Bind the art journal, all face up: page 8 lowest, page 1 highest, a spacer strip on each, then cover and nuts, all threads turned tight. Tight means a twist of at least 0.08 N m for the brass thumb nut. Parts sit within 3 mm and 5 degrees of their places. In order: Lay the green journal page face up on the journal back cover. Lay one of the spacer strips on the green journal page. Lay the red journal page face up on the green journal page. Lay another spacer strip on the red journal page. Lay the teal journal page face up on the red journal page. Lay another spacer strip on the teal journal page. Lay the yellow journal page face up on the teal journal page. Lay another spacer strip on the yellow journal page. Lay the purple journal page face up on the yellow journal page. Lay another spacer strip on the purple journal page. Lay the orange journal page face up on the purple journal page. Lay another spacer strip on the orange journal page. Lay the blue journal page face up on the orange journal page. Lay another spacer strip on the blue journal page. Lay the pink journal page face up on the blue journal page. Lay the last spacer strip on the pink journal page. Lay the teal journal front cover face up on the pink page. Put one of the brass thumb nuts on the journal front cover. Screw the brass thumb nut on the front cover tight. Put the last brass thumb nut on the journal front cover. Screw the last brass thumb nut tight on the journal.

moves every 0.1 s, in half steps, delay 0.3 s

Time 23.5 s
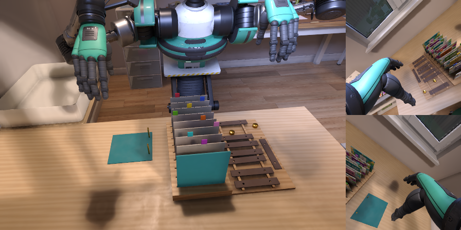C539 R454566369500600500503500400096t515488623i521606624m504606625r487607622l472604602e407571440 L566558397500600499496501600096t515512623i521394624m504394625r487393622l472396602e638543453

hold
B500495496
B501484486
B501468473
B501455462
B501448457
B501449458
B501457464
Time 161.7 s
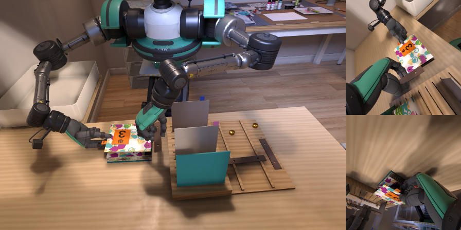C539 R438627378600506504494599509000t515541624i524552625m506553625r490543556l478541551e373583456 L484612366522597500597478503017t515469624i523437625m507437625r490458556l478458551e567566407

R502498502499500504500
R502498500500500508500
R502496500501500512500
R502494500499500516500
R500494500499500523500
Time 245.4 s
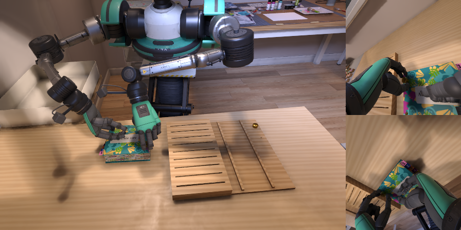C539 R451621379594535501465594500011t515534625i523560625m506560626r490540566l479539560e374576452 L472624369499600498446501584022t515472625i524435626m506435625r490460566l479461559e542562404

L500498500500440498500e447484511
L500500500500466500500
Rm500508502
hold
hold
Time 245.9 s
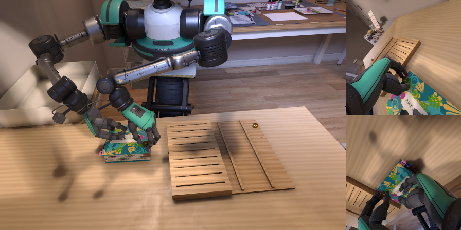C539 R451621379594535501465594500010t515534625i523560625m507559624r490540566l479539560e374577452 L472624370500600499406501534022t515472625i524435626m506435625r490460566l479461559e526561406

Rm500508502 L502500498t500496500i500504500m501502501
Lt500494500i500506500m501504501
Rm500508502 Lt500494500i500506500
L500500500500504500500t500499500i500506500m500506500
L500500500500520500500t500497499i500502499m500502499
L500500498500540500500t500493498i499503499m499503499e526480496
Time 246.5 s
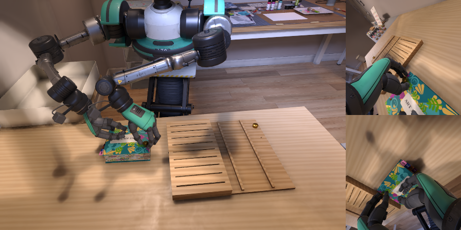C539 R451621379594535501465594500011t515534625i523560625m506560625r490540566l479539560e374577452 L472624370500600499406500533016t515469625i524439626m507437626r490460566l479461559e526561406

L500500498502568500500t501488497i499505498m499504498r500500497l500500498
L500500500502592500500t501486496i498506498m499505498l501500497
L502500500502604500500t500488496i499505498r500500497e583466494
L502500500500608500500r500500497l501499497
L502498500500608500500t499488496i499506498
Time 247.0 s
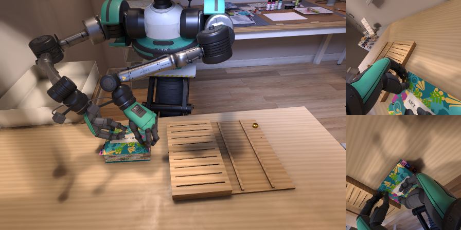C539 R451621379594535501465594500011t515534625i523560625m506560625r490540566l479539560e374576452 L472624370500600500423500564012t516467625i524441626m506439626r490460564l479461558e535557405

L500498500500608500500i499505498r500500497l500500498e592484509
L502500498502608500500r500499497l500500498
L502498498502608500500e583496517
L502498498502608502500t499488497m501505498r500499497l500499498
L502500498502606502500e555496517
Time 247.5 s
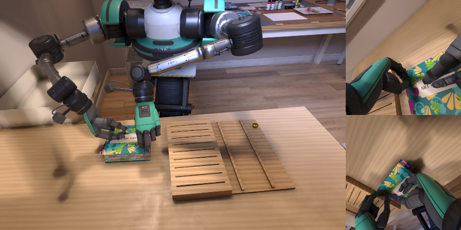C539 R451621379594535501465594500011t515534625i523560625m506560625r490540566l479539560e374576452 L472624370500600499506501600011t516466624i524441625m505439625r490460560l479460554e557551406

L500498498500594502500
L499498496500582502500t498489496m500506497r499499499l500499499
Rm501506501 L499498496502576502500
L497498497500576502500e505558495
L497498497500578502500r500498499e496586493
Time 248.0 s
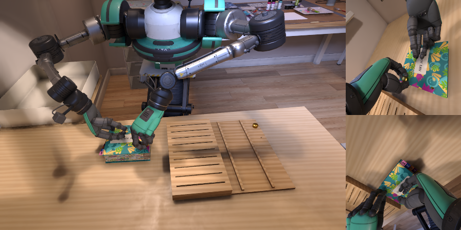C539 R451621379594535501465594500011t515534625i523560625m506560625r490540566l479539560e374577452 L473624370501600499581500558011t515466625i524441625m507439626r490459557l478459552e570552409

L498498498500586502500e478590491
Rm500506501 L500500498502596500500
L498498498502606500500
L498498498500610500500
L498498500500610500500
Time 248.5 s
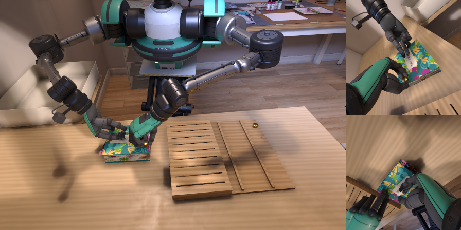C539 R451621379593536501464593500011t515534625i523560625m507560625r490540566l479539560e374576452 L473624369500600499599500483011t514467624i524442625m506439625r490457556l478458551e566570407

L498498500502608498500e373488490
L498498500501608496500
L498498500499610496500
L498498502500600498500
Rm500507502 L498496502499578496500
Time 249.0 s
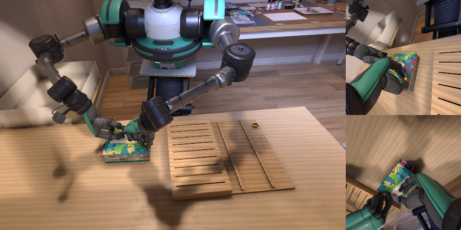C539 R451621379593536501464593500011t515534625i523560625m506560625r490540566l479539560e374577452 L473625369499600500553500415011t514467624i524442625m506439625r490457556l478458551e538572404

L498496502499550496500t500487496i499504499
L498496500499524496500
hold
hold
Rm500506501
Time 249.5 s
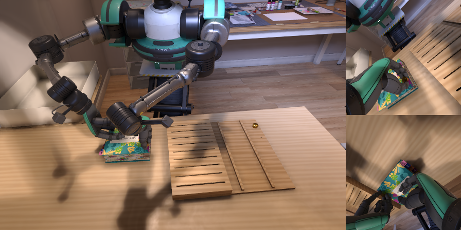C539 R451621379593536501464593500011t515534625i523560625m506560626r490540566l479539560e374577452 L473625370499600500489500401012t515467624i524442625m507440625r490457556l478458551e517571409

Lt500493498i499502499m500503499
Lt500499500i500501500m500501500
Lt500501500i500499500m500499500
Rm501506500 L498498500t500501500i500498500m500498500
Lt499502500i500498500m500497500
Lt499502500i500497500m500497500
Lt499503500i500497500
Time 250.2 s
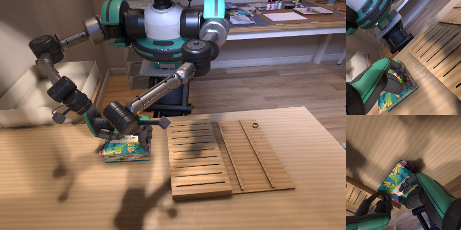C539 R451621379593536501464593500011t515534625i523560625m506560626r490540566l479539560e374577452 L473625370499600500488500401015t516469625i524441625m507439625r490457556l478458551e517570409

Rm500508502
Lt500501500i500498500r500501502l500501502
Li500498500r500504504l500501504
L500500498500492500500t500499499r500501505l500501503
L500500498500474500500m500499500r500501503l501501505e530496487
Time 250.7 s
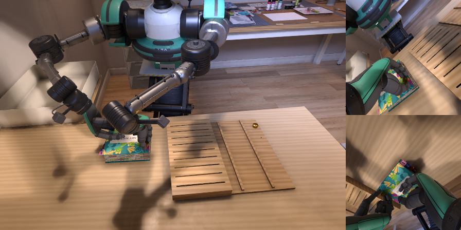C539 R451621379593535501465593500011t515534625i523560625m506559625r490540566l479539560e374577452 L473625370500600499488499401022t515473625i524437625m507435625r490457556l478458551e516570409

Rm501508502 L502502500500448500500r500499504
L502502498500420500500l501501504
L502500498500402502500r500500503l500500502e630508478
Rm500508502 L502498498498392502500r500500502l500500501
L500498500500390502500e639502499
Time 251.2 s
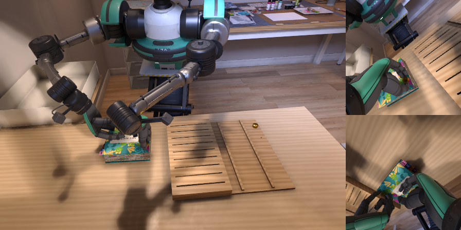C539 R451621379594535501465594500011t515534625i523560625m507560625r490540566l479539560e374577452 L473625370501600499521499402022t515472624i524435625m507434625r490459563l479461558e528571406

L500500502501390504500r500501501
Rm500507501 L500500500501392504500r500501501e614488516
L500500500498392502500
L498498500498396502500r500500501
L498500500498404502500e555454517
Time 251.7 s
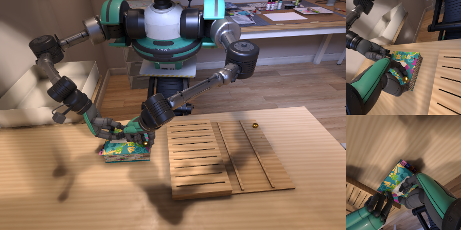C539 R451621379593535501465593500011t515534625i523560625m506561626r490540566l479539560e374577452 L473624370501600499587499451022t515472624i524435625m507434625r490459565l478461559e560570405

Rm500506501 L498500498498412502500
L498500500500418502500
L498500500500420502500
Rm501506501 L498500500500418500500
L498500498500408500500
